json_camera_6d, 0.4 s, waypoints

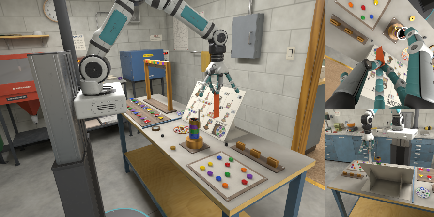R 268 -85 970, 7 95 31, -16 -30 94, 2, tips 0 -7 147, 90 -29 145, 6 7 148, -7 8 148, -95 -31 143. Base. Camera 535, -6 -95 -32
{"arm": {"position": [0.268, -0.085, 0.970], "rotation": [-0.984, 0.116, -0.134, -0.163, -0.300, 0.940], "gripper": 0.002, "thumb": [0.000, -0.007, 0.147], "index": [0.090, -0.029, 0.145], "middle": [0.006, 0.007, 0.148], "ring": [-0.007, 0.008, 0.148], "little": [-0.095, -0.031, 0.143]}, "base": [0.000, 0.000, 0.000]}

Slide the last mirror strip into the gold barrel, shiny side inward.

{"arm": {"position": [0.185, -0.106, 0.950], "rotation": [-0.736, 0.257, -0.626, -0.675, -0.198, 0.711], "gripper": 0.000, "thumb": [0.000, -0.001, 0.143], "index": [0.090, -0.029, 0.145], "middle": [0.000, 0.000, 0.143], "ring": [-0.002, 0.002, 0.144], "little": [-0.100, -0.032, 0.140]}, "base": [0.000, 0.000, 0.000]}
